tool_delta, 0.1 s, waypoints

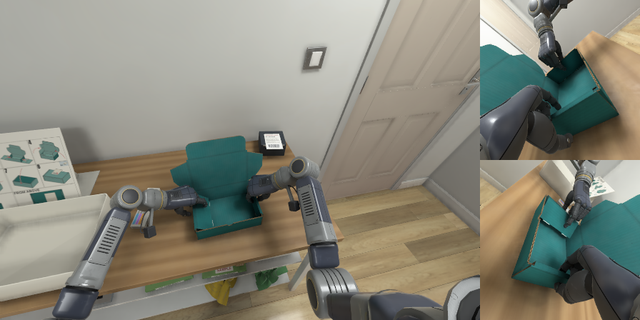R 56 613 424, -9 98 17, -99 -10 5, 0, tips 11 39 123, 17 56 123, 7 45 62, -10 43 56, -22 41 51. L -156 613 387, 22 95 22, -88 29 -37, 30, tips 15 -16 125, 15 -80 125, 6 -41 67, -10 -40 65, -22 -39 59. Base. Camera 658, 0 69 72, 100 0 0

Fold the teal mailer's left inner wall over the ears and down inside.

R502501507500501500500t509533483i503477488m500500500r500500500l500500500 L504499509496501501496t500495500i500500501m500498509r500500501l501500499 B500500500
